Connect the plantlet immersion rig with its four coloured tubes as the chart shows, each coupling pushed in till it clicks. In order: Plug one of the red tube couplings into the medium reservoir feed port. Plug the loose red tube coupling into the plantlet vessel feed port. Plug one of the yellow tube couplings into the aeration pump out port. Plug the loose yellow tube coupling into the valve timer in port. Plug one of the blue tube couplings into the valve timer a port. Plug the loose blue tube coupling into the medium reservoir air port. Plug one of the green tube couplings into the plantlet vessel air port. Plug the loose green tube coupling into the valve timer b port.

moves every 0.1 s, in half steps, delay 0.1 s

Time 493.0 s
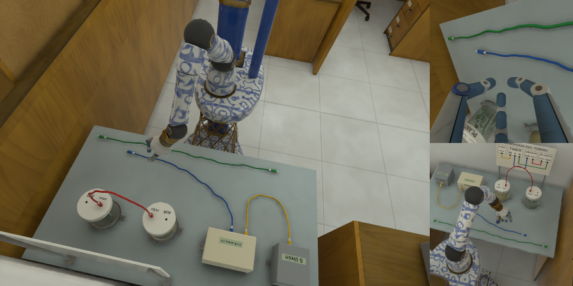C558 R445744388447584510566548443025t500480646i518510647m482510647e497624424

R430448544543468521500e493494512
R447458534535476516500e498494508
R465470523525484513500e499498506
R480482514515492506500
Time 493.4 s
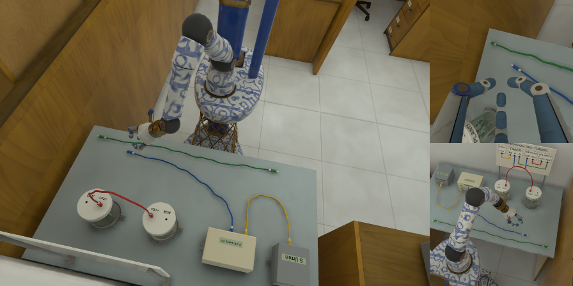C558 R431734397433572519568569476025t500480646i518510647m482510647e496623427

R492492505505496503500
hold
hold
hold
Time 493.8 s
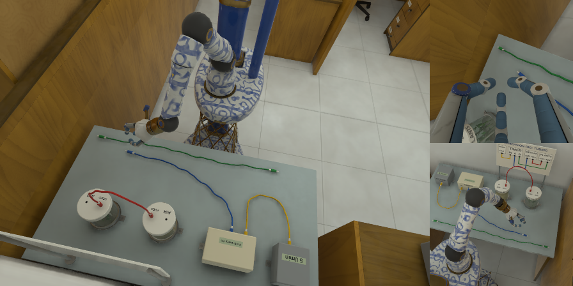C558 R429732398431570520567572481025t500480646i518510647m482510647e496622427

R500522500
R500546500
R501574498502502501500
R501592498
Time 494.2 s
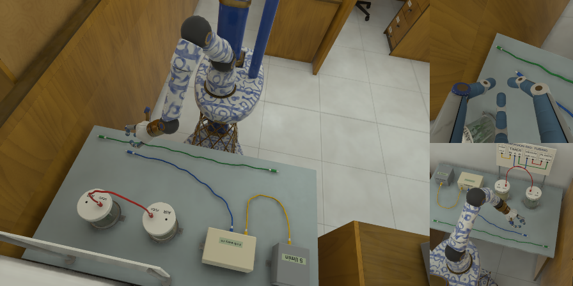C558 R429739398431570520567572480025t500480646i518510647m482510647e494628422

R500602500
R500598500
R502582501
R502560501
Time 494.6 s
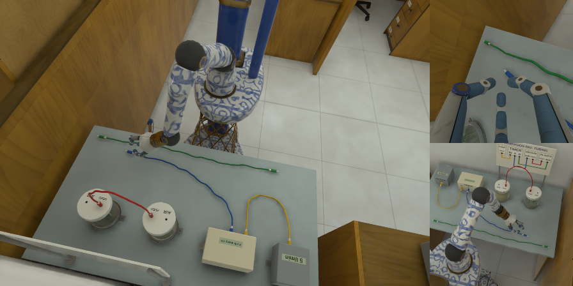C558 R429757398431569521566572480025t500480646i518510647m482510647e490639412

R500532500
hold
hold
hold
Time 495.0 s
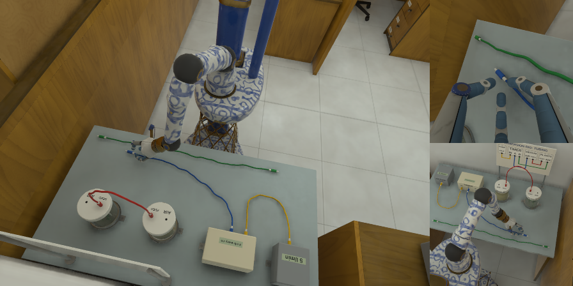C558 R429765398431569521566572480025t500480646i518510647m482510647e489645408

hold
R486506503
R473514507
R464518509499502502500
R466516510e476520502
